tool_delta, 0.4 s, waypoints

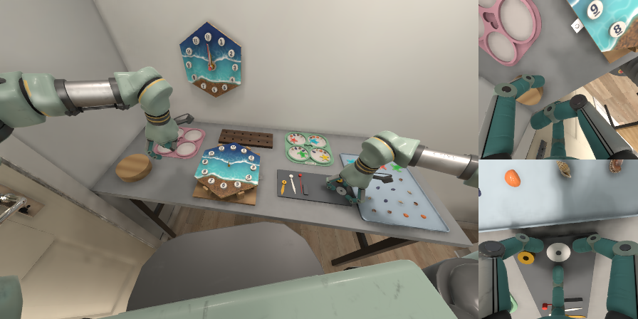R 397 551 312, 0 100 0, -70 0 -71, 47, tips 0 -32 133, 27 16 133, -28 16 133. L -249 408 385, -18 98 7, 91 19 -36, 46, tips 0 -29 102, 28 -16 147, -28 -16 147. Base. Camera 559, 0 76 65, 100 0 0

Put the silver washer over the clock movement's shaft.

R498501501500500500501t500499500i500500500m500500500 L500500500500500500499t500500500i500500500m500499500 B500500500
